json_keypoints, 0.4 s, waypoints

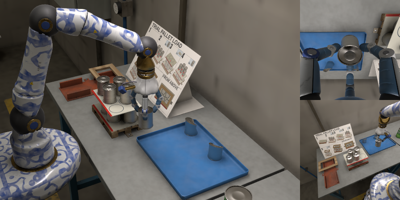R 454 -91 195, 0 0 -100, 50 86 0, 48, tips 0 -33 146, 28 16 146, -28 16 146. Base. Camera -111 -1189 1048, 39 74 -55, 89 -46 1
{"arm": {"points": [454.5, -90.7, 314.9, 436.8, -120.2, 194.9, 471.3, -61.1, 194.8], "thumb": [0.0, -32.5, 145.8], "index": [27.8, 16.5, 145.6], "middle": [-27.5, 16.0, 145.9]}, "base": [0.0, 0.0, 0.000]}

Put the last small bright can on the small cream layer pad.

{"arm": {"points": [427.7, 53.4, 320.7, 413.3, 31.1, 200.6, 440.3, 77.3, 200.8], "thumb": [0.0, -9.9, 136.8], "index": [-0.7, -0.5, 131.0], "middle": [1.1, -0.9, 131.3]}, "base": [0.0, 0.2, 0.000]}
